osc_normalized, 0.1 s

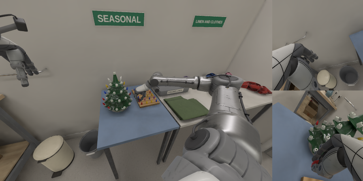R 570 -433 119, 11 -6 -99, 62 78 2, 2, tips 17 43 134, 26 64 136, 6 57 133, -11 47 60. L 628 72 444, 0 0 -100, -100 0 0, 104, tips 9 10 133, 25 -112 135, 6 -113 135, -11 -113 131. Base. Head -37 33. Camera 126 -56 590, 67 -51 -55, -61 -80 0

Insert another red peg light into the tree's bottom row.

[-0.043, 0.128, 0.014, -0.028, -0.040, 0.038, 1.00, 0.000, 0.000, 0.000, 0.000, 0.000, 0.000, 0.000, 0.000, 0.000, 0.000, 0.000, 0.000, 0.000, 0.000, 0.000, 0.000, 0.000, 0.000, -1.00, 0.000, 0.000, 0.000, 0.000, 0.000, 0.000, 0.000, 0.000, 0.000, 0.000, 0.000, 0.000, 0.000, 0.000, 0.000, 0.000, 0.000]
